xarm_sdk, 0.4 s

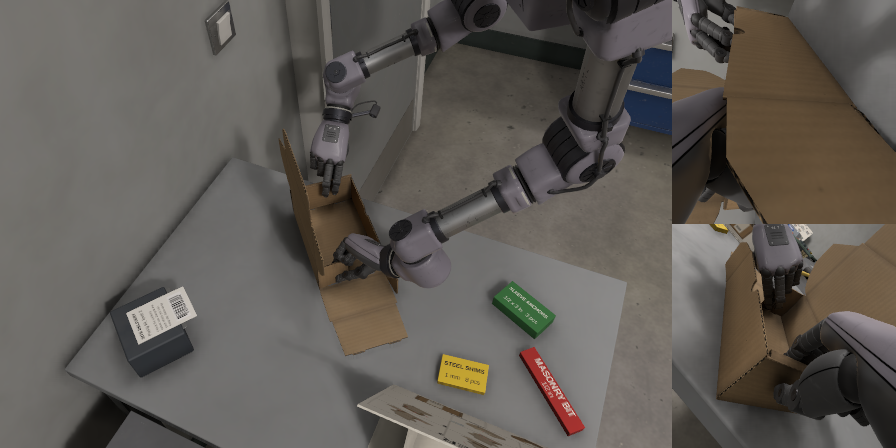R 293 -169 50, 20 18 -96, 33 91 24, 10, tips 15 52 122, 23 69 125, 5 84 125, -12 43 56, -28 40 51. L 325 55 22, 69 0 -72, -12 99 -12, 0, tips 9 -39 124, 21 -50 125, 5 -50 124, -12 -43 55, -28 -41 51. Base. Camera 424 706 1012, -9 -62 -78, -98 21 -5
right.set_servo_cartesian([293.1, -168.6, 49.7, 165.9, 7.0, 158.2])
right.set_gripper_position(86)
right.move_thumb(15.1, 51.8, 121.6)
right.move_index(22.5, 69.4, 124.7)
right.move_middle(5.0, 83.6, 124.8)
right.move_ring(-11.8, 42.9, 55.6)
right.move_little(-27.7, 40.1, 50.8)
left.set_servo_cartesian([324.7, 54.7, 22.1, -170.8, 43.0, -166.5])
left.set_gripper_position(0)
left.move_thumb(8.7, -38.6, 123.5)
left.move_index(20.7, -50.0, 124.8)
left.move_middle(5.0, -50.2, 124.1)
left.move_ring(-11.8, -43.4, 54.9)
left.move_little(-27.8, -40.6, 50.6)
base.move(0.0, 0.0, 0.0)

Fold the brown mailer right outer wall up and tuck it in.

right.set_servo_cartesian([302.3, -167.6, 42.8, 165.9, 15.6, 168.9])
right.set_gripper_position(5)
right.move_thumb(17.0, 59.5, 117.8)
right.move_index(21.6, 61.5, 123.0)
right.move_middle(5.0, 83.4, 124.7)
right.move_ring(-11.6, 42.3, 56.1)
right.move_little(-27.3, 39.4, 51.2)
left.set_servo_cartesian([316.6, 53.2, 7.4, -170.9, 41.5, -167.1])
left.set_gripper_position(4)
left.move_thumb(20.6, -75.9, 103.9)
left.move_index(18.9, -33.0, 116.3)
left.move_middle(5.0, -34.6, 114.3)
left.move_ring(-11.6, -42.5, 56.1)
left.move_little(-27.6, -40.6, 50.5)
